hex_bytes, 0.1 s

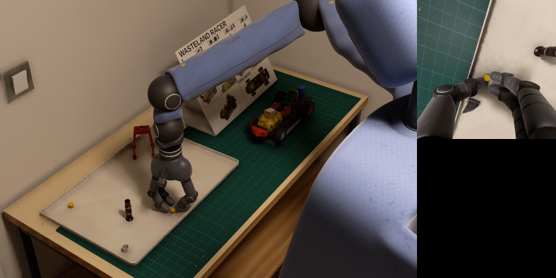R -106 1125 1222, 1 100 0, -95 1 32, 7, tips 0 -14 174, 15 16 176, -15 14 176. Base. Camera 1151, -1 59 80, 100 1 0

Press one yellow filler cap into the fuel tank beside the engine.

800800800800800800DE48007EF800800800800800800800800800800
